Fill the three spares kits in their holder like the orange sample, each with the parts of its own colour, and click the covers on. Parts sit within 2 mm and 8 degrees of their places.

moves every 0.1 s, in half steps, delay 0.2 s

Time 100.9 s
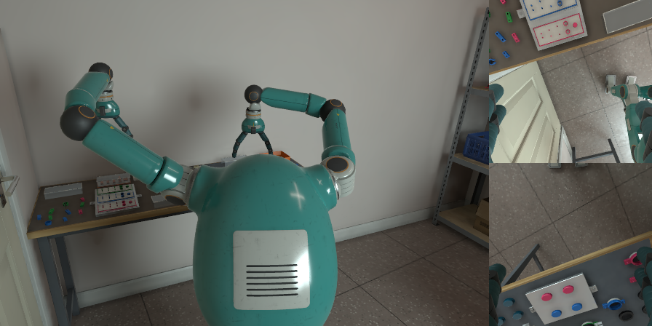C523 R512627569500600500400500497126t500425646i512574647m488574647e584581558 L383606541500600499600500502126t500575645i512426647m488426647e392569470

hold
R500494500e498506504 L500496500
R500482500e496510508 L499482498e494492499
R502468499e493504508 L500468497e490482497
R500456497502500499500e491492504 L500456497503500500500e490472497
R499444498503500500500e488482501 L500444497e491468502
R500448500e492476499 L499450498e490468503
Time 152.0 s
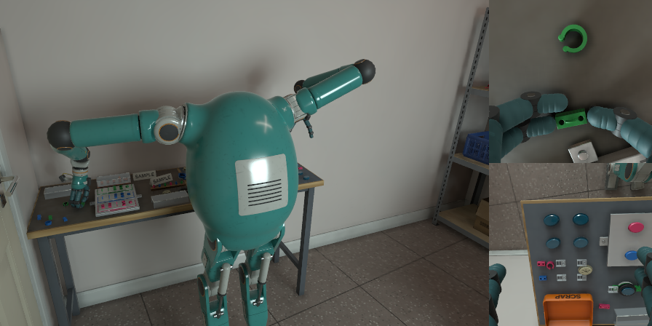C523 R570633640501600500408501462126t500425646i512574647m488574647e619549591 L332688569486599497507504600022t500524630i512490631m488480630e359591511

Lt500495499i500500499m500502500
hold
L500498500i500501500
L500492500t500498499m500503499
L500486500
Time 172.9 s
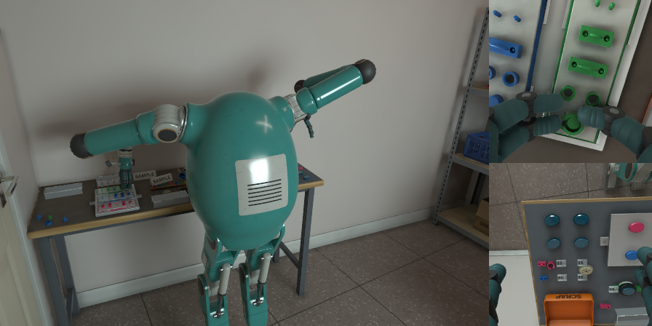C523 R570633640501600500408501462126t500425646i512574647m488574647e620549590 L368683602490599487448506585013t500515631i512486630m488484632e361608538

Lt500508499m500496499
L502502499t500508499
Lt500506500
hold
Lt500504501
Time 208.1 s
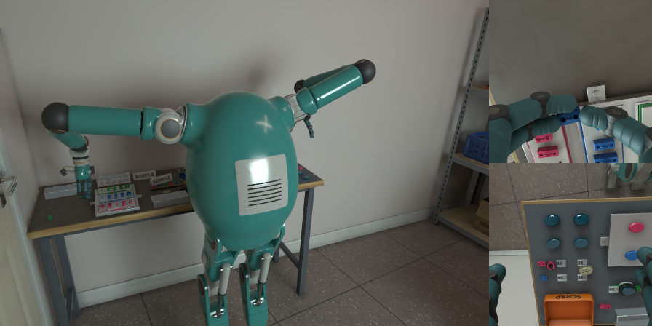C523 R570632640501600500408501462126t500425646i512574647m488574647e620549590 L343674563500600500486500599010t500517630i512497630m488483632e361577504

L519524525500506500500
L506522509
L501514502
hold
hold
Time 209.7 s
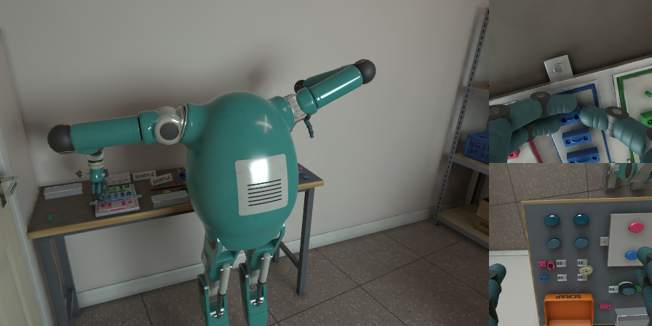C523 R570632640501600500408501462126t500425646i512574647m488574647e620549590 L352683576500600500496500600010t500517630i512497630m488484631e359593509

hold
hold
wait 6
Lt500499500m500503499
Lt500499500m500501500
Lt500502500i500498500m500498500
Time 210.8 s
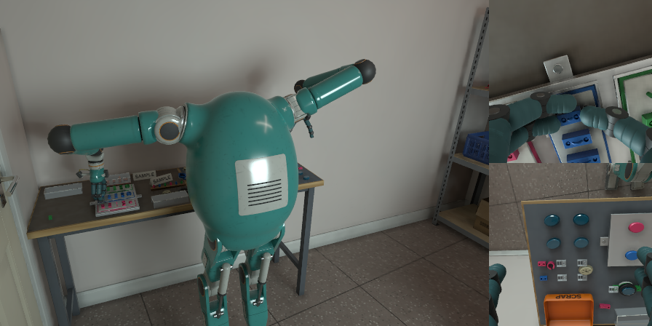C523 R570632640501600500408501462126t500425646i512574647m488574647e620549590 L352684576500600500496500600010t500517630i512497630m488484631e359594509

Lt500503500i500497500m500497500
Lt500505500i500495500m500496500
Lt500506499i500489500m500494499
Lt500502499i500486500m500497499
Lt500499499
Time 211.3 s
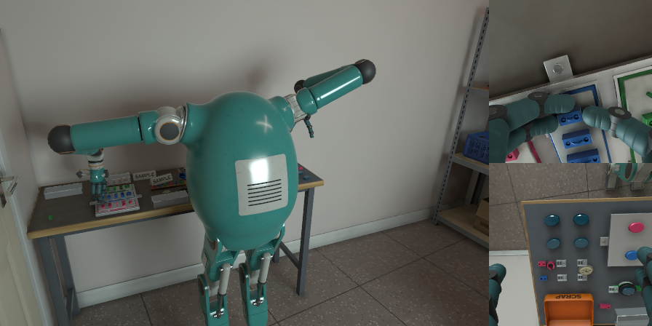C523 R570633640501600500408501462126t500425646i512574647m488574647e620549590 L352684576500600500496500600016t500520631i512494630m488481632e359594509

Li500493501m500502500
hold
hold
hold
L499492498
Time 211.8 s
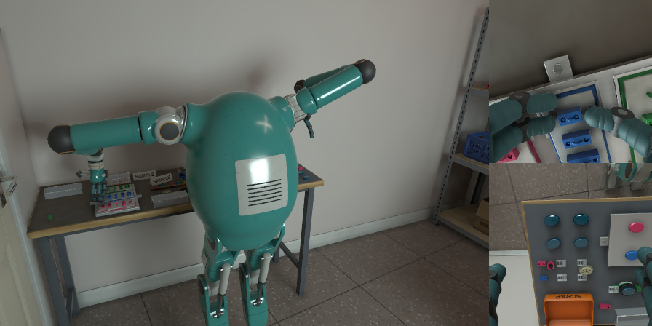C523 R570632640501600500408501462126t500425646i512574647m488574647e620549590 L352684576500600500496500600024t500521629i512480631m488480631e359594509

L497478497
L481472484501498502500t500502500i500497500m500498500
L457476463499496503500
L436484448498494505500t500502500m500498500
L424490438497494508500
L419496433497494508500
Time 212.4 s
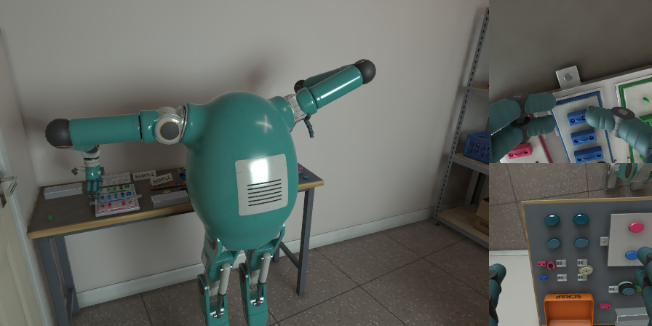C523 R570633640501600500408501462126t500425646i512574647m488574647e620549590 L347679572499600500495500600027t500522629i512479631m488479631e360587507

L418500434497492508500
L417502432497492508500
L417506432497492508500
L426514439496494506500
L442522452497496503500
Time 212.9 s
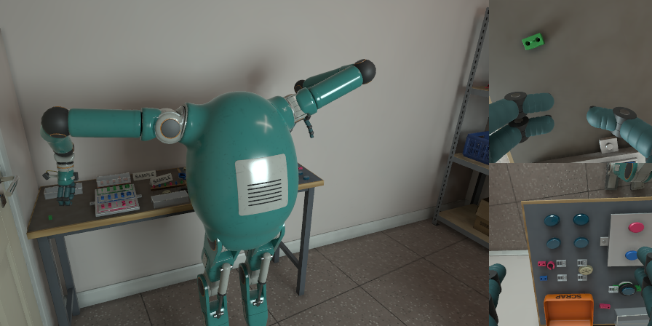C523 R570633640501600500408501462126t500425646i512574647m488574647e620549590 L325677554492600496488503599028t500523629i512478631m488478631e361577503

L463526467497496503500
L483526485
L495520498
hold
hold
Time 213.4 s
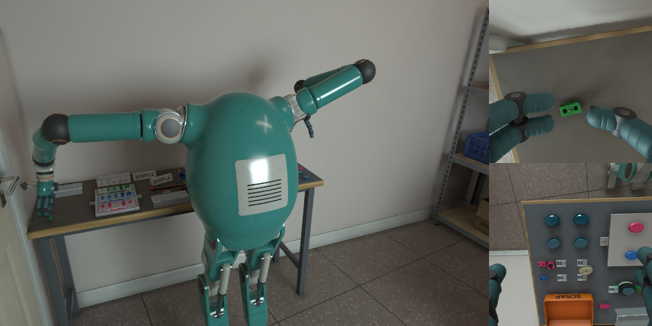C523 R570632640501600500408501462126t500425646i512574647m488574647e620549590 L311683542488599494484505599029t500523629i512478631m488478631e361583502

hold
L502502499
L501506497500498500500
L501510497
L502512499
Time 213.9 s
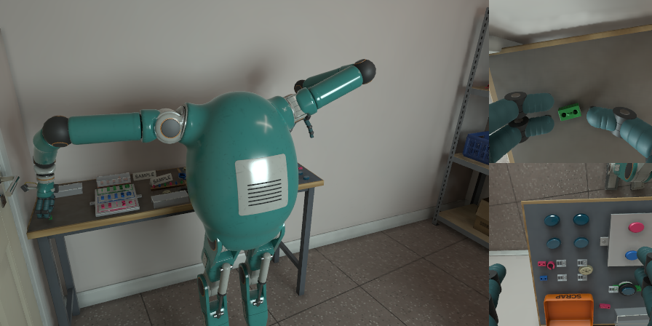C523 R570632640501600500408501462126t500425646i512574647m488574647e620549590 L311684542488599493484505599029t500523629i512478631m488478631e361585502

L500512500
L500510500
L500508500
L500508500
L500508500
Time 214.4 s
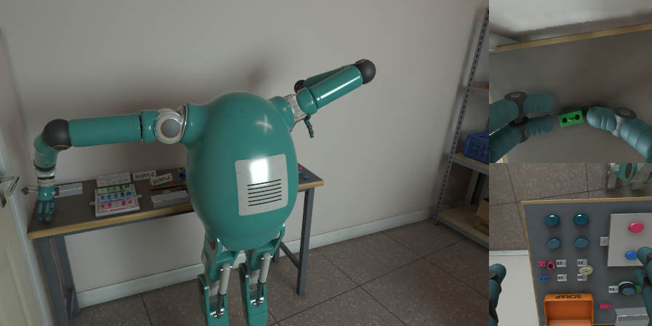C523 R570632640501600500408501462126t500425646i512574647m488574647e620549590 L311687542488599493483505598029t500523629i512478631m488478631e361587502

L500500500
hold
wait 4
Lt500495500i500504500m500504500
Lt500494500i500505500m500505500
Li500505500m500505500
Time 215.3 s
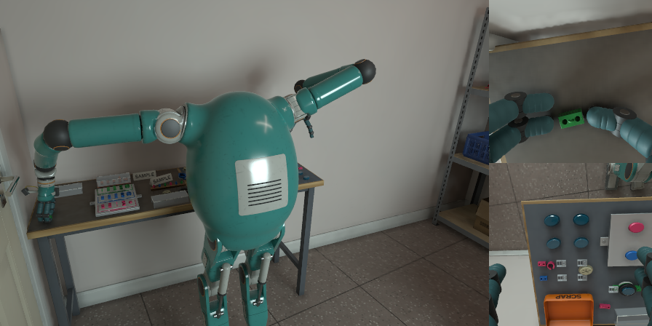C523 R570633640501600500408501462126t500425646i512574647m488574647e620549590 L311688542488599493483505598029t500523629i512478631m488478631e361588502

Lt500497500i500505500m500505500
Lt500498500i500505500m500505500
Lt500503500i500505500m500499500
Li500505500m500499500
Li500505500
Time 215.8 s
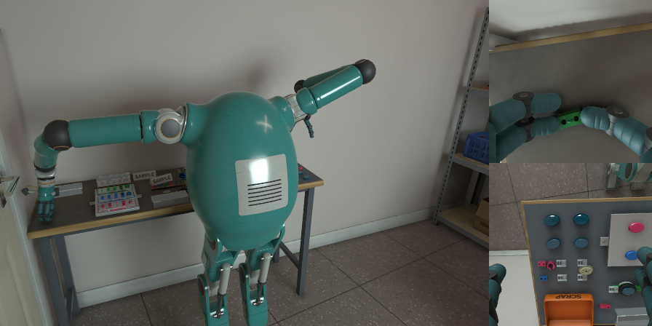C523 R570632640501600500408501462126t500425646i512574647m488574647e620549590 L311688542488599493483505598017t500518630i512484631m488483631e361588502

Li500505500
Li500505500
Li500505500
Lt500498500i500500499m500501500
Lt500495499i500501499m500502499
